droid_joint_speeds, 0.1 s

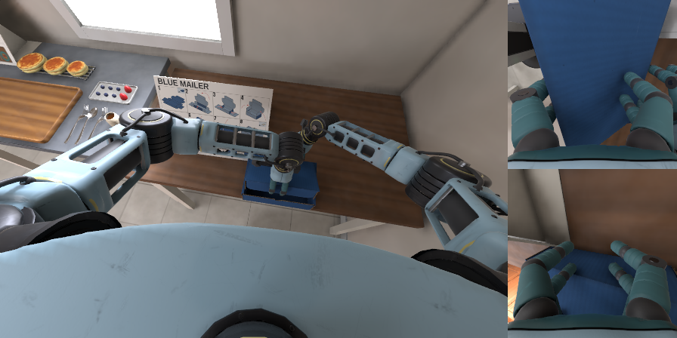R joints 50 29 -80 71 -103 54 -50, 491 -83 848, 2 38 -93, -6 -92 -38, 49, tips 18 -33 131, 19 33 131, -19 33 131, -19 -33 131. L joints 60 7 -98 90 -123 79 84, 359 -54 902, 6 0 -100, 100 -7 6, 84, tips 19 50 131, 19 -50 131, -19 -49 131, -19 50 131. Torso joints 843. Base. Head 6 66. Camera 112 5 1519, 40 4 -91, 11 -99 0

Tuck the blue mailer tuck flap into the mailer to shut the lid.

[0.00, 0.00, 0.00, 0.01, 0.00, 0.00, 0.01, 0.56, 0.000, 0.000, 0.000, 0.000, 0.000, 0.000, 0.000, 0.000, 0.000, 0.000, 0.000, 0.000, -0.06, 0.03, -0.16, 0.16, -0.33, -0.07, 0.27, 0.38, 0.000, 0.000, 0.000, 0.000, 0.000, 0.000, 0.000, 0.000, 0.000, 0.000, 0.000, 0.000, 0.000, 0.000, 0.000, 0.00, 0.00, 0.00]
